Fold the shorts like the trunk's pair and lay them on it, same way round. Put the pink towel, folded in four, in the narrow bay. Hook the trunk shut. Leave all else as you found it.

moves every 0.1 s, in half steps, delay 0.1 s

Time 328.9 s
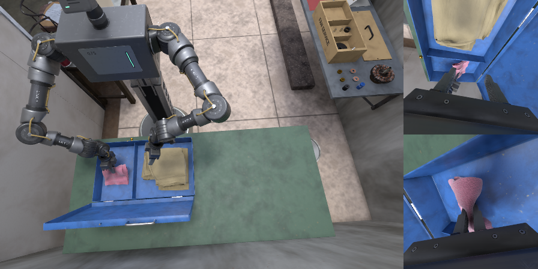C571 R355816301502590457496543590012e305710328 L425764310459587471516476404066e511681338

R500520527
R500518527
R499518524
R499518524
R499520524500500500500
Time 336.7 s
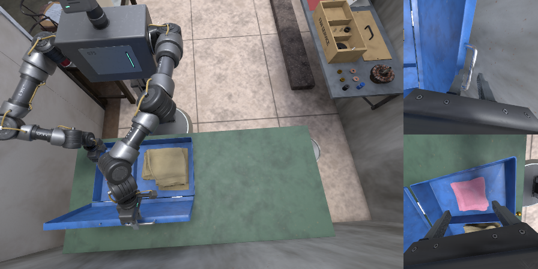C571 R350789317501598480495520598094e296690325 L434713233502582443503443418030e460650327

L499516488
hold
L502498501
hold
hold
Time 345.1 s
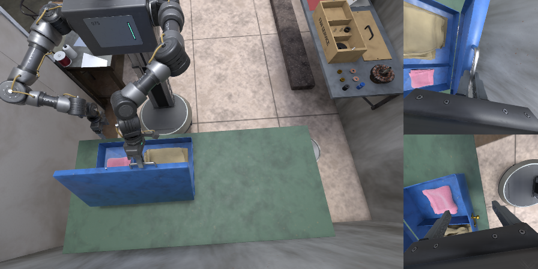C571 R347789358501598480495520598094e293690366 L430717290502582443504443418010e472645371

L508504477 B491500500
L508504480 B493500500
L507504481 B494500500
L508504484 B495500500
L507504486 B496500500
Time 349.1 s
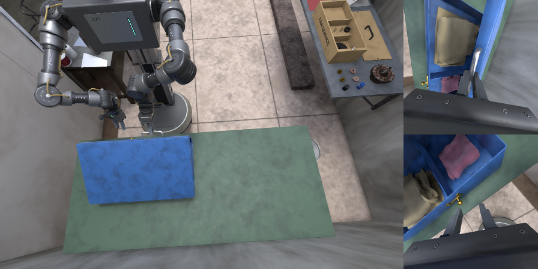C571 R364800366502588452408520534039e318704369 L428754339501579439504439421010e477663374

L504574540493500496500e460558490
L503574538493500496500
L503576533493500496500
L502580530494500495500
L501580528494500495500
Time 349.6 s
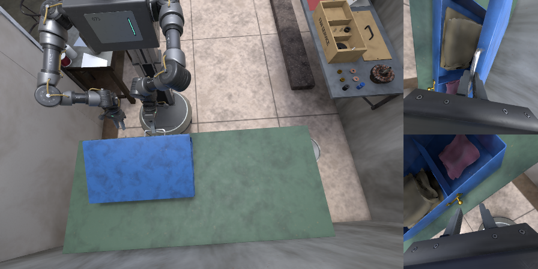C571 R364800366502588452408520534039e318704369 L427769348502576434505434425010e469677372

L502582526495500497500e469574508
L502580522495502497500e485574512
L502580517493502496500e503586520
R502500501 L502582514493500496500e518592525
L502580510e517576527
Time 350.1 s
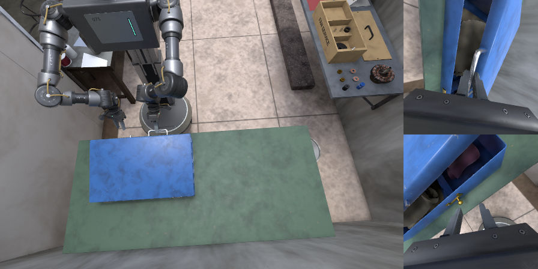C571 R364800366502588452408520534039e318704369 L427789355502572430504430429010e465697375

L502566505497500496500e512552520
L501550503e504532513
L503532499e503518508
L503522499e501514507
L503518499e501514507
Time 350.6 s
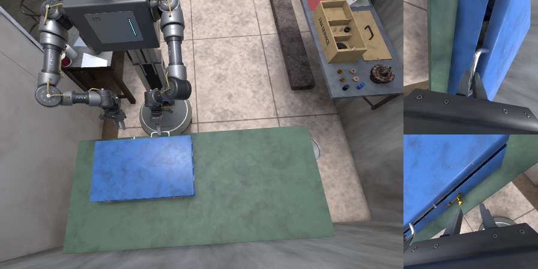C571 R364800366502588452408520534039e318704369 L427804357502570428504428431010e467708379

L501516498e502512505
L501510498
hold
hold
L502504496
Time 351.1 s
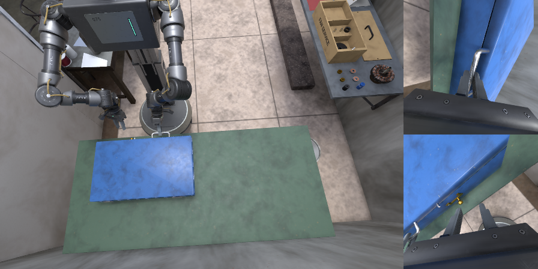C571 R364800366502588452408520534039e318704369 L427807357502570428504428430010e468710379

L501506498
L501508498
L501508498e504510505
hold
hold
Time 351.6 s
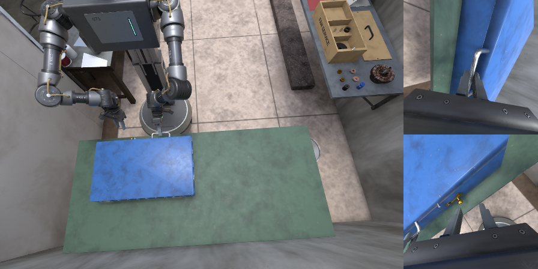C571 R364800366502588452408520534039e318704369 L427807357503569428504428431010e468711380

hold
R506510497496496491496e462514512
R511520497490492481500e428522521
R507526495486490479500e421518522
R505522494486490479500e445504514 L501508498
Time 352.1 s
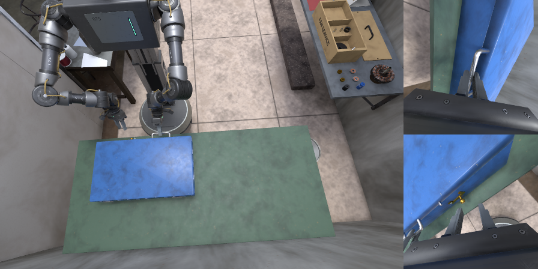C571 R366803366510585449409529530035e312706371 L427807357503569428504428431010e468711380

R506518492486492479500e474498507
R508518493486492479500e487508507
R511520492485490477500e469544529
R509524491484488474500e455570548
R506524489481486472500e460578556
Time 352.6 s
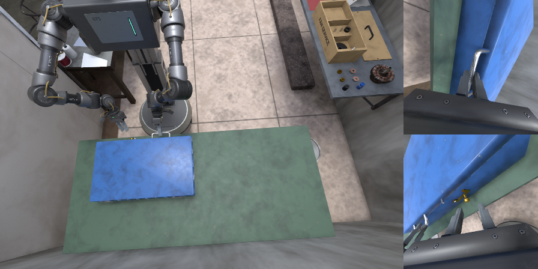C571 R368808365528576441414547519035e303711375 L427807357503569428504428431010e468711380

R508526489478486468500e470576557
R510526489476486467500e478574560
R511526492478486468500e481572562
R513524489484490478500e488556550
R516524481e496538534
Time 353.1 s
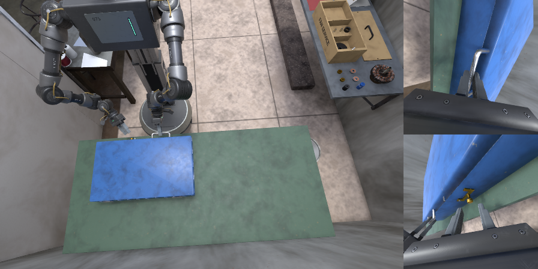C571 R370815362552555435427568499035e296729389 L427807357503569428504428431010e468711380

R523522474e504526522
R523520474e507522517
R515514481e505514512
hold
hold
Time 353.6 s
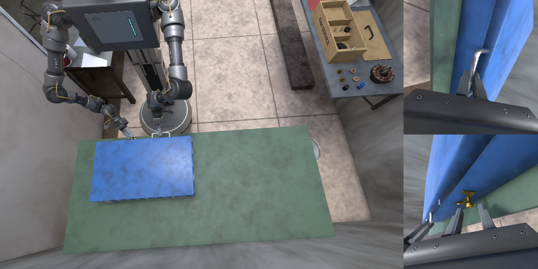C571 R374819357554552434429570497035e296736395 L427807357503569428504428431010e468711380

hold
hold
hold
R501502498
R499502497
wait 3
R506502489
R510504480e505506503
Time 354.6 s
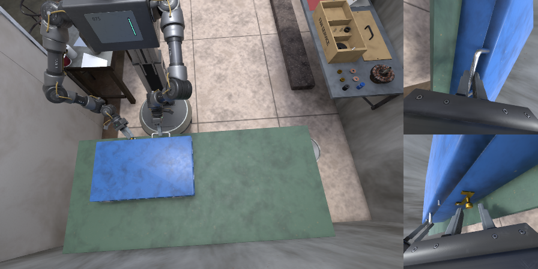C571 R374819357554552434429570497035e296736395 L427807357503569428504428431010e468711380

R515510476e508510506
R515514481e510514507
R508510489
hold
hold
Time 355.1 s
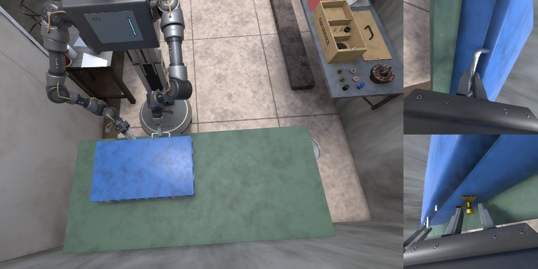C571 R377821353554552434429570497035e298738396 L427807357503569428504428431010e468711380

R501500498500500500497
hold
hold
R501502498500500500497
hold
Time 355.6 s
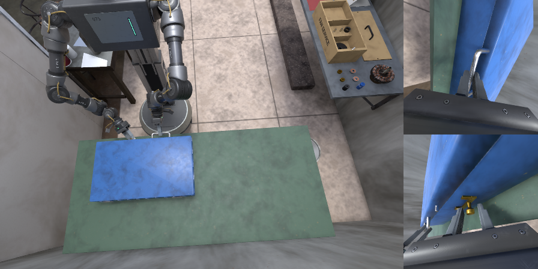C571 R377821353554552434429570497029e298738396 L427807357503569428504428431010e468711380

R501502498500500500497
R501500498
R501500498500500500497
hold
R501502498500500500497
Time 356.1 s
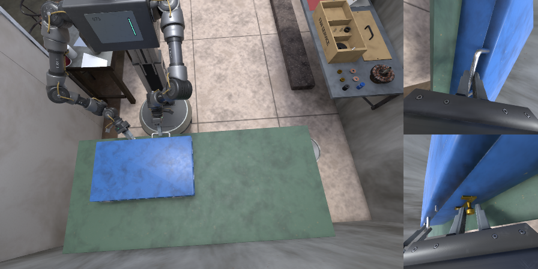C571 R377821353554552434429570497023e298738396 L427807357503569428504428431010e468711380

hold
R500500500500500500497
hold
R498502499500500500497
hold
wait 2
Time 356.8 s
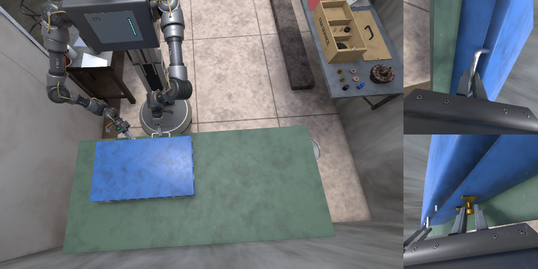C571 R377821353554552434429570497018e298738396 L427807357503569428504428431010e468711380

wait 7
R498496499501500507500
R498490499501500512500e489490494
R498486499499500515500e486490497
R498484499499500515500e488490498
R501484498499500515500
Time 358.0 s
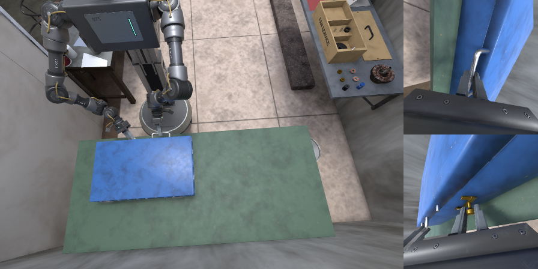C571 R377820353550556434424565497018e297737395 L427807357503569428504428431010e469712380

R503484499499500515500
R505484498499500515500
R507484499500500513500
R510484498500500513500
R512486499500498513500
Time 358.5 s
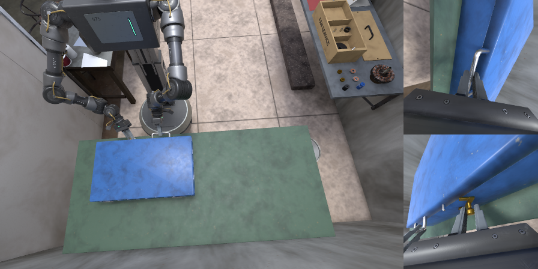C571 R377816353542562434416554497018e297733393 L427807357503569428504428431010e468711380

R513486500500498513500
R514488498500498513500
R516490499500500513500
R516490499498498512500
R516492499498498508500
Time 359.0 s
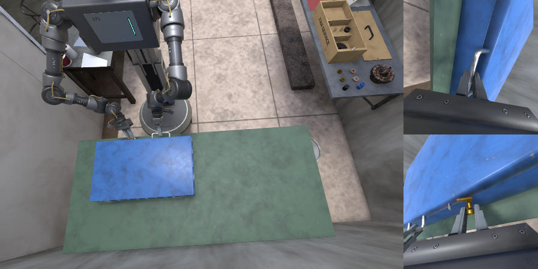C571 R378813353533567433409542497018e299731389 L427807357503569428504428431010e468711380

hold
hold
hold
R512498499501498503500
R516496499501498507500
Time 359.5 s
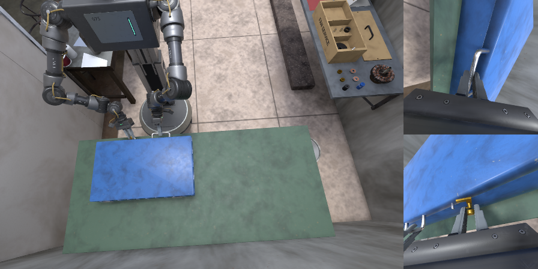C571 R379812353530568433407537496018e301731388 L427807357503569428504428431010e468711380

R521494499500500509500
R521496499500500509500
R521498499501498512500
R521498499501498512500
R519498499501498512500
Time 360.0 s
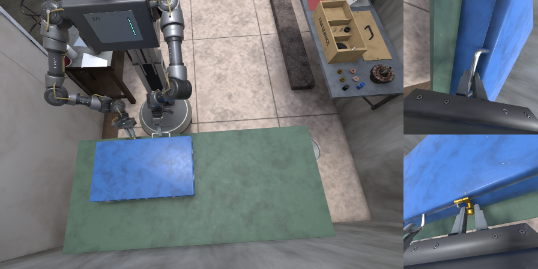C571 R382811353522570433404527496018e304731387 L427807357503569428504428431010e468711380

R517500498500500509500
R514500498499500506500
hold
R510502498501498498500
hold
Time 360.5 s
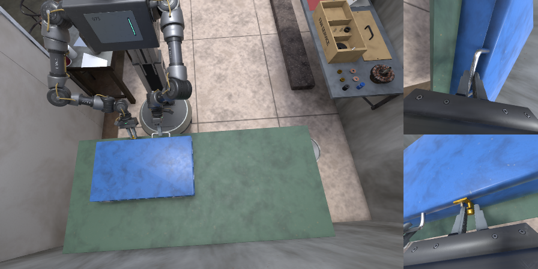C571 R383810353517571432402520497018e307732387 L427807357503569428504428431010e468711380

hold
R512502499
R514502498500498500500
R516500499
hold
R519500499501498498500
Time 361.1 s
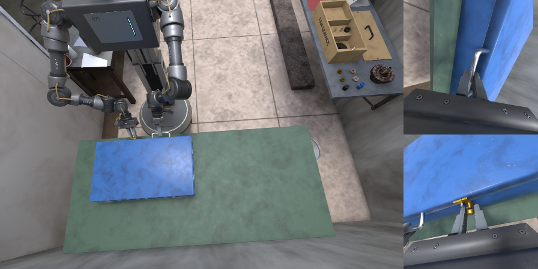C571 R383810353516572432402519496018e307732387 L427807357503569428504428431010e468711380

hold
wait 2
R514500498
R512500499
R508500497
R505502498
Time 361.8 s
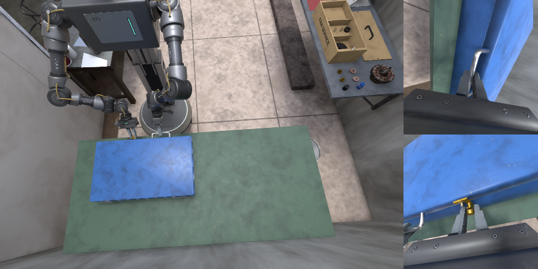C571 R383810353516572432402519497018e308732387 L427807357503569428504428431010e468711380

hold
hold
R505502498501500498515
hold
hold
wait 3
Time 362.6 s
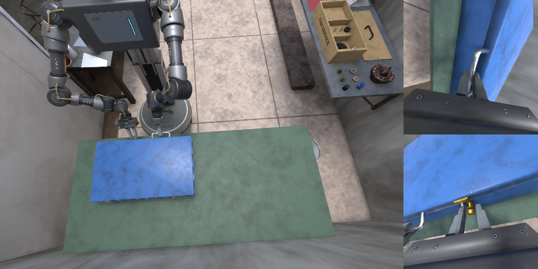C571 R383810353517572432402520496032e307732387 L427807357503569428504428431010e468711380

hold
hold
R499498511
R498494521
R496494529
R496492529
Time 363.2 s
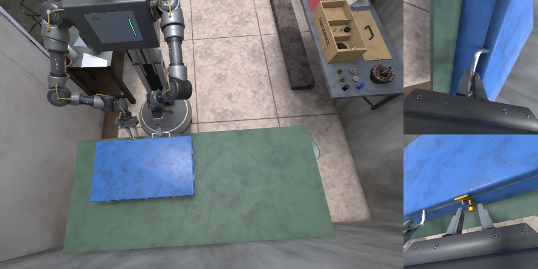C571 R383809356517572433402520496033e307731386 L427807357503569428504428431010e468711380

R489482535
R482472538
R477466540
R479468536
R486480522
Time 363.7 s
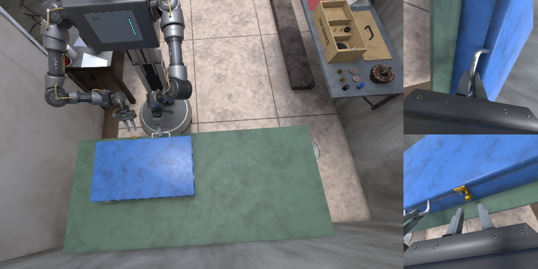C571 R379803366517572432402520496033e308724381 L427807357503569428504428431010e468711380

hold
hold
R498502499
hold
hold
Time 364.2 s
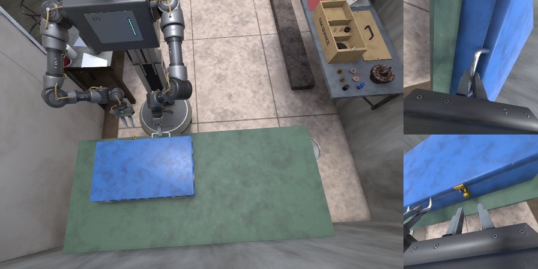C571 R378801368517572433402520496033e309722379 L427807357503569428504428431010e468711380

hold
L501506498
L501504498
L501500498
L501498498
L501494498
L501492498
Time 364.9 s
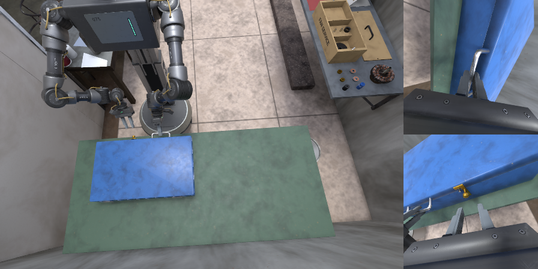C571 R378802368517572433402520496033e309722379 L427807357503570428504428430010e469711380

hold
hold
L501500498
L501504498
hold
hold
